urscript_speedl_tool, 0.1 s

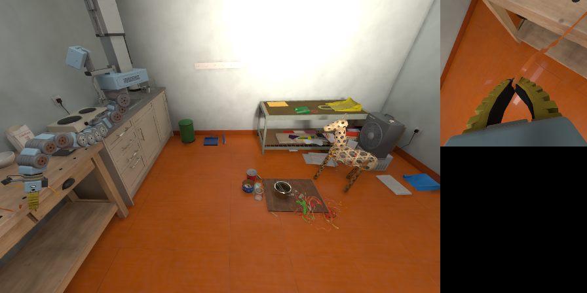R -889 638 526, -12 88 -46, -70 25 67, 0. Base. Camera 1588, -2 54 84, 100 4 0

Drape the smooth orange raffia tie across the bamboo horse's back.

speedl(in_tool([0.002, -0.003, 0.002, 0.00, 0.00, 0.00]), a=5)
rq_move(255)
set_base([0.000, 0.000, 0.00])
